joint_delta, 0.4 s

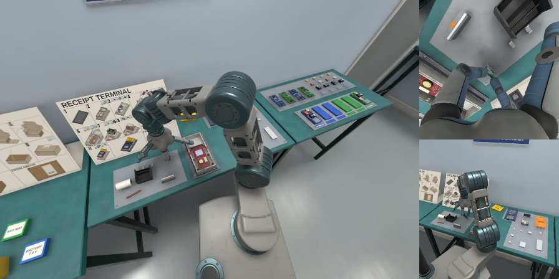R joints 2 -68 17 104 0 59 47, 377 336 48, 0 0 -100, 94 33 0, 13, tips 0 -16 157, 124 0 138, 0 16 157, -124 0 138. Torso joints 476. Base. Camera 13 159 636, 59 -4 -81, -6 -100 0

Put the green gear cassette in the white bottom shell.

R500500500500500500500492t500504500i500500500m500496500r500500500 B500500500
